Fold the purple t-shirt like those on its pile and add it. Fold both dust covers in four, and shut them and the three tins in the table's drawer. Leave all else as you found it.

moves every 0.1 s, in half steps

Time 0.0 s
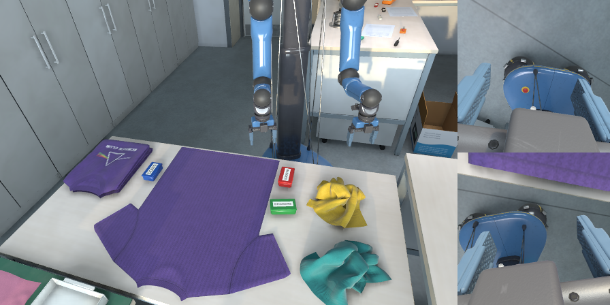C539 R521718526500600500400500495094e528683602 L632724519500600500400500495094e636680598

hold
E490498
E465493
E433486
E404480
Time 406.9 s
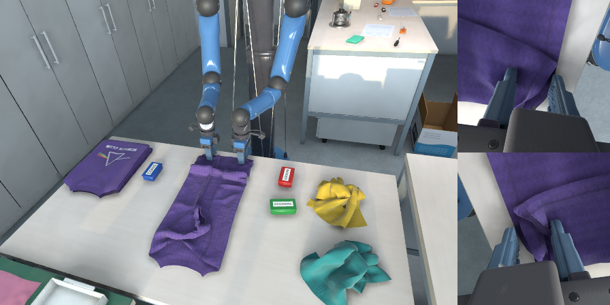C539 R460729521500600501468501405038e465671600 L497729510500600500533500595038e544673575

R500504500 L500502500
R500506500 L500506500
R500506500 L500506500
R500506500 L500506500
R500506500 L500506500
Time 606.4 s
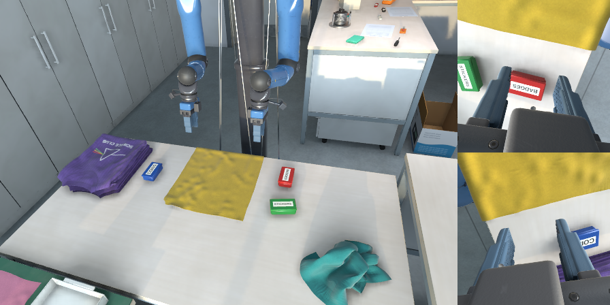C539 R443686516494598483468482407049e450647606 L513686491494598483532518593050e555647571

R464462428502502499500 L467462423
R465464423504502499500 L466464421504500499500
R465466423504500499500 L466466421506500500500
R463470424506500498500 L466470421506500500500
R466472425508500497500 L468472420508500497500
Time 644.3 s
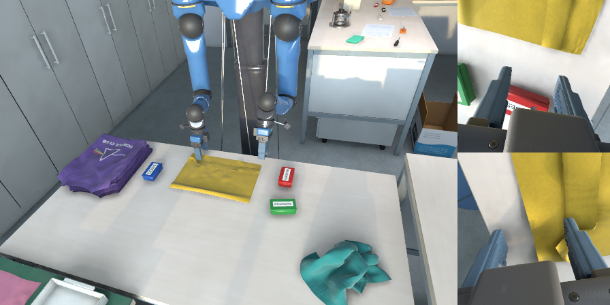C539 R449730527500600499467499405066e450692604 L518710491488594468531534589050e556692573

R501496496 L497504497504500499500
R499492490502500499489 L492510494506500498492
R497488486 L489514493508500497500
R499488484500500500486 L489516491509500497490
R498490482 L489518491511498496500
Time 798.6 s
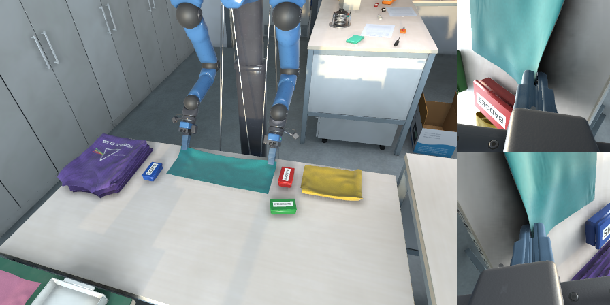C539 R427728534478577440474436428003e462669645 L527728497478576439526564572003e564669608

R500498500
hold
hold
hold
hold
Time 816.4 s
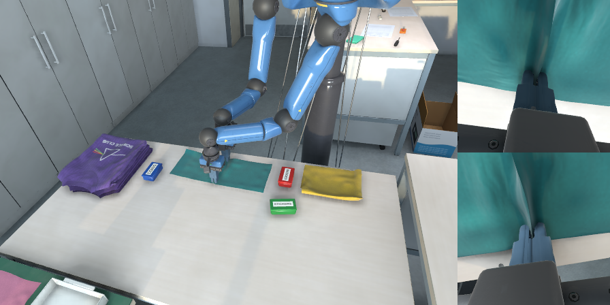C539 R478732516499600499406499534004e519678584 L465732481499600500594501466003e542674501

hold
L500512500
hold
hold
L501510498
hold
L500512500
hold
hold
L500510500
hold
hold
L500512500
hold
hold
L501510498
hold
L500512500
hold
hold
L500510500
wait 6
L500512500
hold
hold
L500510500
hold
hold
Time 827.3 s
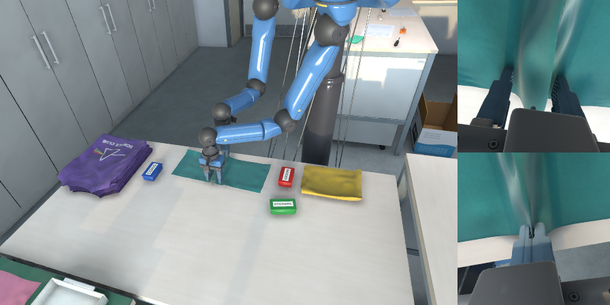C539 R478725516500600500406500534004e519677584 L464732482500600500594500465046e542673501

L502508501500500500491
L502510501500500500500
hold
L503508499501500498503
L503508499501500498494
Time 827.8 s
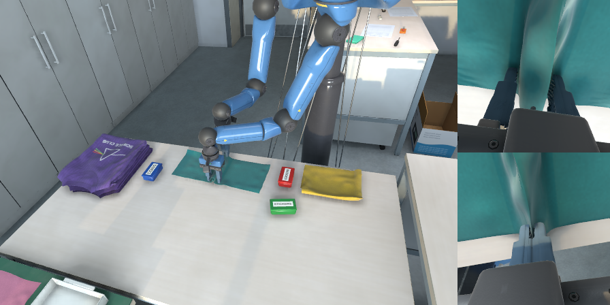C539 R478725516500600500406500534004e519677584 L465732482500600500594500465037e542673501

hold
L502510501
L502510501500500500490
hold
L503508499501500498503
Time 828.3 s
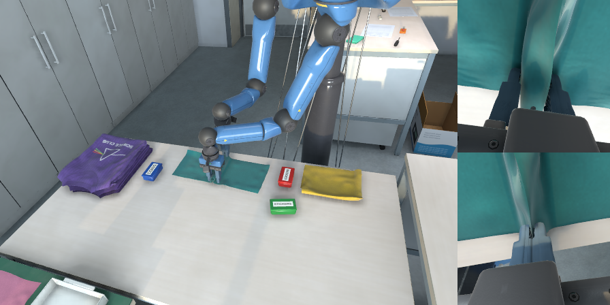C539 R478725516500600500406500534004e519677584 L464732482500600500594500465030e542674501

L503508499501500498495
hold
hold
L502510501
hold
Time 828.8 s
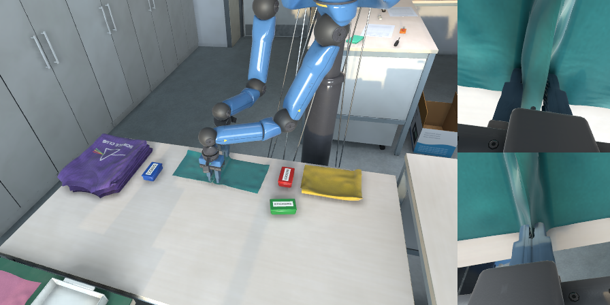C539 R478725516500600500406500534004e519677584 L464732482500600500594500465026e542673501

hold
L502510501500500500490
L503510499500500500490
hold
L502508501
L502510501501500498492
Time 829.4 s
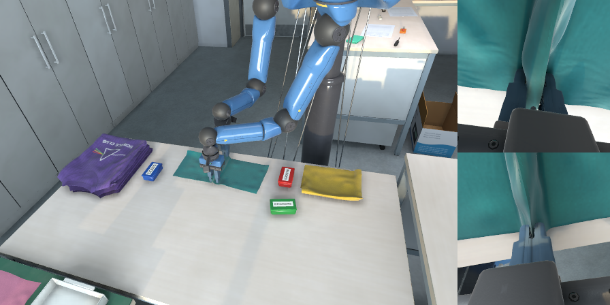C539 R478725516500600500406500534004e519677584 L465732482500600500594500465019e542674501

hold
hold
L500508500
hold
L500510500
L500510500500500500492
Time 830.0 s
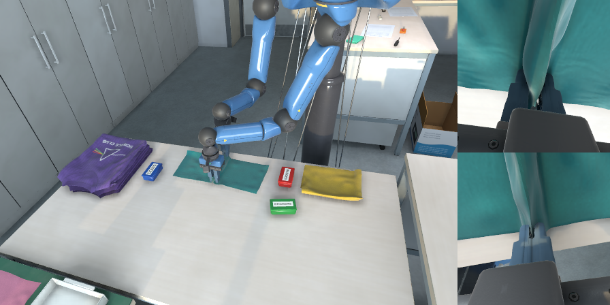C539 R478725516500600500406500534004e519677584 L465732482500600500594500465016e542673501

L500510500500500500492
L500508500502500501493
L500510500502500501493
L500510500500500500493
hold
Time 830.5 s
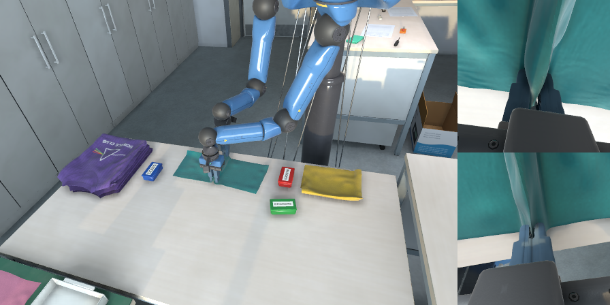C539 R478725516500600500406500534004e519677584 L465732482500600500594500465014e542673501

L500508500
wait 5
L500510500
hold
hold
hold
R498498499 L500506500
R498488499e500488500 L500496500e502488501
R498474499e500472500 L502482501e502472501
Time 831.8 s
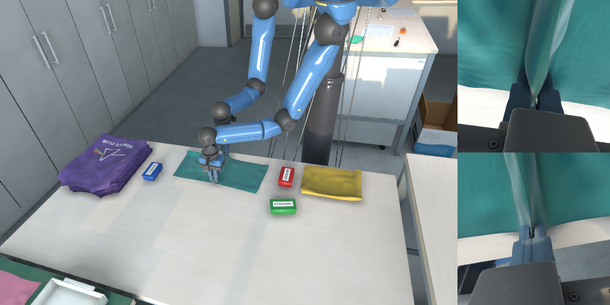C539 R477723516500600500406500534004e519676584 L464731482500600500594500465013e542673501

R500460500e500460500 L502466501e500460500
R502452501e500458500 L502452501e500458500
R502448501e498458499 L502446501e498458499
R502452501e498460499 L500452500e498458499
R500458500e500460500 L500458500e498460499
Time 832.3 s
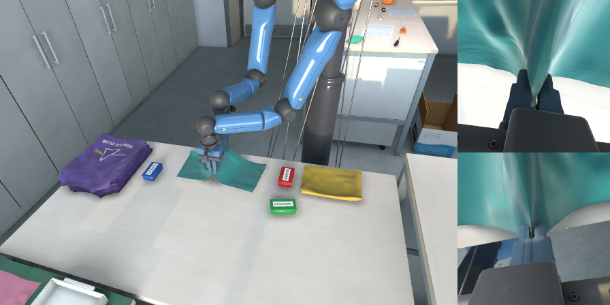C539 R478710516500600500406500534004e519665583 L465718482500600500594500465013e542661501

R500462500e500460500 L500462500e500460500
R500462500e500460500 L500462500e500460500
R500462500e500460500 L500462500e498460499
R502462501e500460500 L500460500e498460499
R502460501e500460500 L502458501e500460500
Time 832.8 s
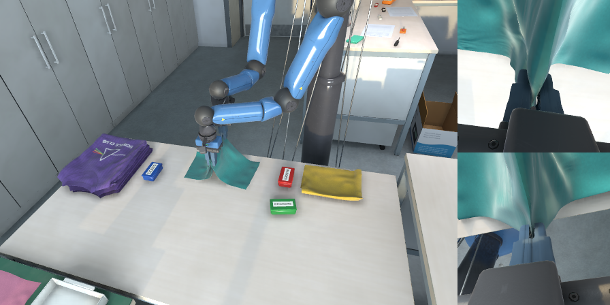C539 R478699516500600500406500534004e519654583 L465707482500600500594500465013e542650501

R500460500e500460500 L500460500e500460500
R500462500e500460500 L500464500e500460500
R500470500e499460502 L500470500e500460500
R499484502e501472503 L500482500e500470500
hold
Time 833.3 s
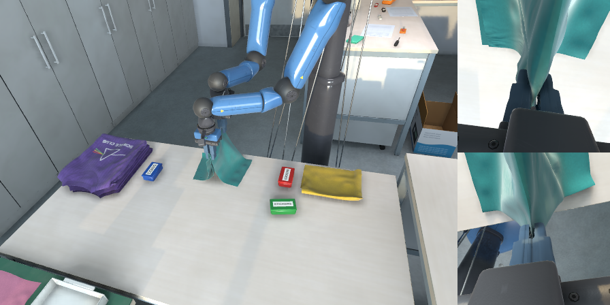C539 R478691516500600500406500534004e519643584 L465699482500600500594500465013e542640501

R500498500
hold
hold
hold
hold
R496490505501498503500 L499488502501498503500
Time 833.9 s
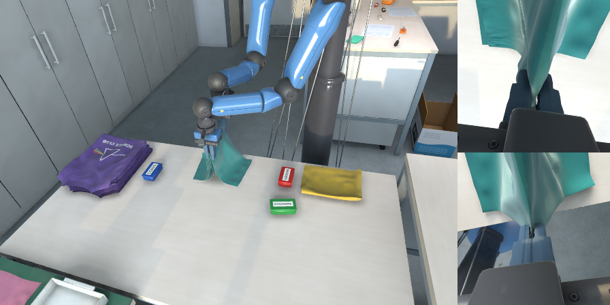C539 R478691516500600500406500534004e519643584 L465699482500600500594500465013e542640501

R489478508503494508500 L497476505503494508500
R484472510504490511500 L495468506504490511500
R482468511503490512500 L493464506503488512500
R479464512504488515500 L492460507502488514500
R478464514504486515500 L494460508504486515500
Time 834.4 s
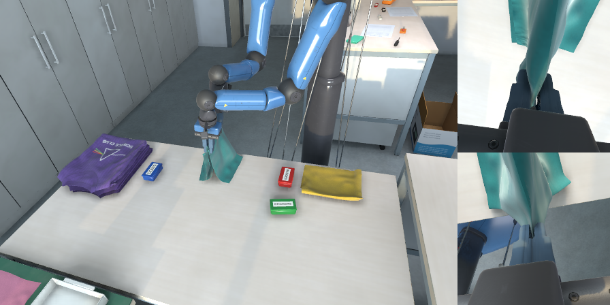C539 R473683519490599502404489526004e519644584 L463690484489599502596511474013e546642502

R476462513503486517500 L493460510504486515500
R475462515505486518500 L491458509504486515500
R476464513503484517500 L493460510503484517500
R474464512500482518500 L494460508500482518500
R474464512500482518500 L494462508500482518500
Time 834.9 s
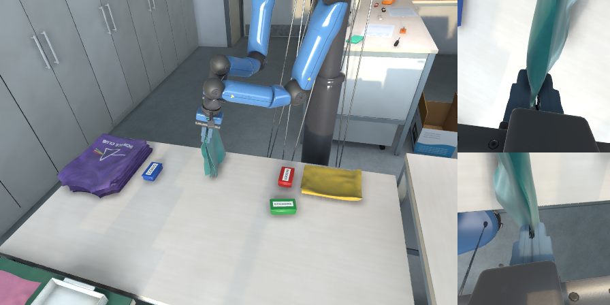C539 R467674522475597502404475512004e520644586 L461680486475597503596525488013e552644503

R475464511500482518500 L494462508500482518500
R476466509500484520500 L494464508499484517500
R478468510500484518500 L494468508499484517500
R481472509501484516500 L494470508501484516500
R480474506500486515500 L497474507500486515500
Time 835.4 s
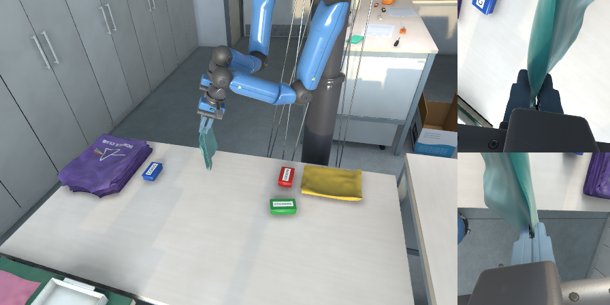C539 R460664525458591496409458495004e522645589 L459670489458591497590542505013e557645505

R481478507500486515500 L497476505500486515500
R484480506500488513500 L497480505500488513500
R487484505501490512500 L497484505499490511500
R489488504500492509500 L498488504500492509500
R495492502499494506500 L499492502
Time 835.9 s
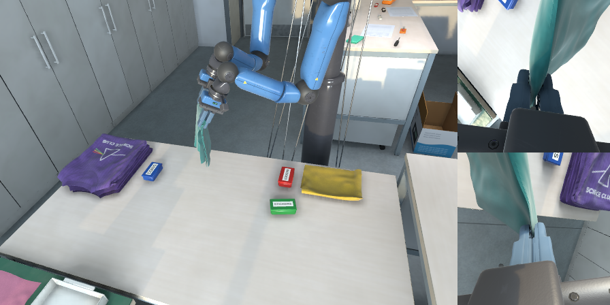C539 R456660526449586492415448486004e523646592 L459665490449585491584552513013e562646507

L500498500500498500500
L500500500
L500500500500500500500
hold
hold
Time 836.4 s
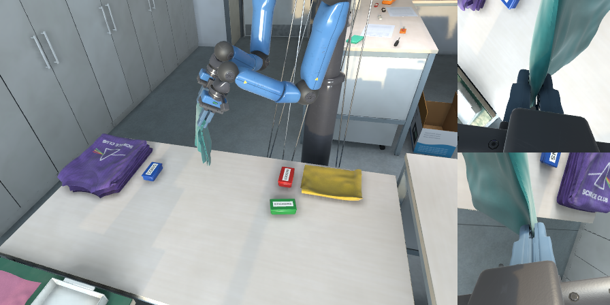C539 R455659526448585491417447485004e524646592 L458664490448585491584553515013e562646507

hold
hold
hold
hold
hold
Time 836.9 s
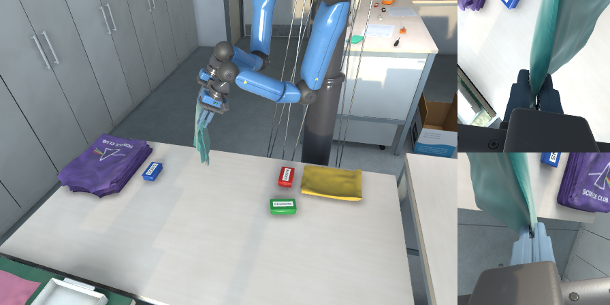C539 R455659526448585491417447485004e524646592 L458664490448585491584553515013e562646507

hold
hold
hold
hold
hold
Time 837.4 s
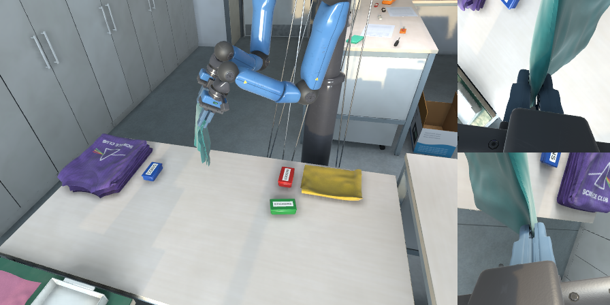C539 R455659526448585491417447485004e524646592 L458664490448585491584553515013e562646507

hold
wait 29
R488502501500502500500 L487502500500502500500
R476506500500506500500 L469504501500506500500
R468508498500508500500 L457506502500508500500
R462508500500508500500 L451508501500508500500
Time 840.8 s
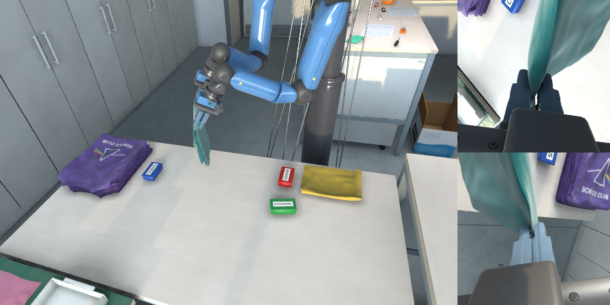C539 R451660526448585493416447488004e522645590 L453665490448585493584553512013e557645506

R458508500500510500500 L445510501500510500500
R454510499500510500500 L442510502499510502500
R452512500500510500500 L438510500499512502500
R452510500499512502500 L436510501500512500500
R449510501499514502500 L434510500500512500500
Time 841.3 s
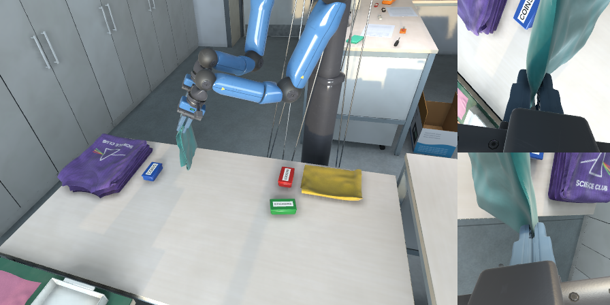C539 R438663526447585498415447497004e515643585 L436669490447585498585553503013e543640504

R447512500500512500500 L431512501502512501500
R447512500500512500500 L431512501502512501500
R449510501500512500500 L433510502499512502500
R452510500500512500500 L437508502499512502500
R456510499499510502500 L442508502500512500500
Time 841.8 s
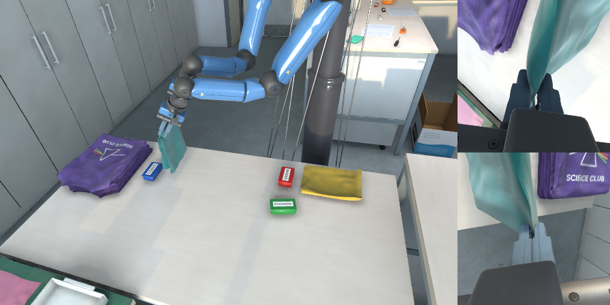C539 R423667526448585505415448507004e507639579 L417672491447585505584553493013e526631501

R458508500499510502500 L447508500500510500500
R462506500500510500500 L452508500499508502500
R469506501500508500500 L458506500499508502500
R476504500500506500500 L469504501500506500500
R487502500 L484500501
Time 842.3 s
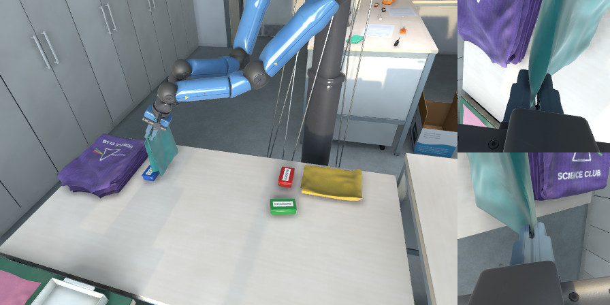C539 R413669526449585509416448514004e500635575 L404675491448585509584553486013e514619499

hold
L502498501
hold
hold
hold
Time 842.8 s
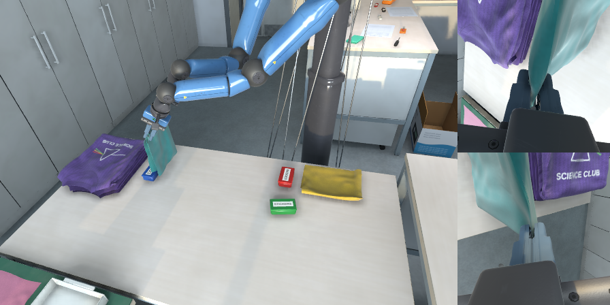C539 R413669526449585509416448515004e500635575 L403674491448585509583553486013e513619499

hold
hold
R507506499 L506506501
R512512497 L512512499
R516514499501500503500 L515516496
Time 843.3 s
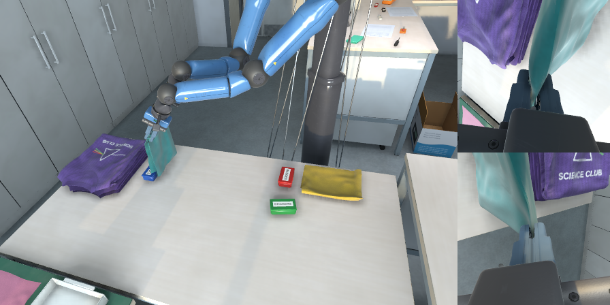C539 R414671526449585509416448515004e501635575 L404676491448585509584553486013e514620499

R517516497 L517516497500502500500
R520518496 L519518498
R520520496 L520520496
R521520497 L522522495
R524520496 L524522496
